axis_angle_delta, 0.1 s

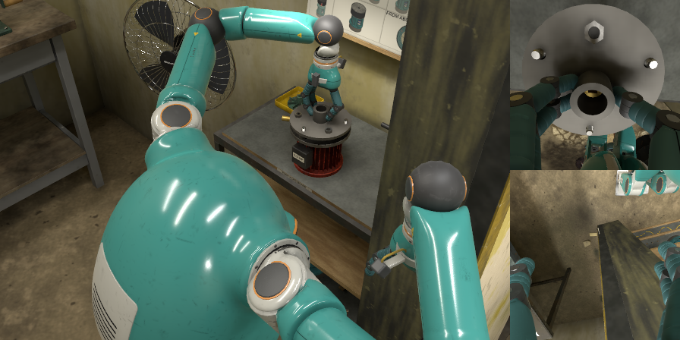R 182 -344 301, 0 0 -100, 0 100 0, 126, tips 0 -75 146, 12 74 147, -12 74 147. L 477 254 182, -1 1 -100, 24 -97 -1, 32, tips 0 24 145, 12 -25 146, -12 -25 146. Base. Camera -272 -660 1024, 38 64 -66, 85 -53 -3

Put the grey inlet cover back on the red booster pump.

right position: 0.0 0.0 0.0
left position: -0.1 -0.1 -0.3; gripper: 1.7; thumb: 0.0 -2.8 -1.2; index: 0.0 2.4 -0.8; middle: 0.0 2.4 -0.8
base: 0.0 0.0 0.0
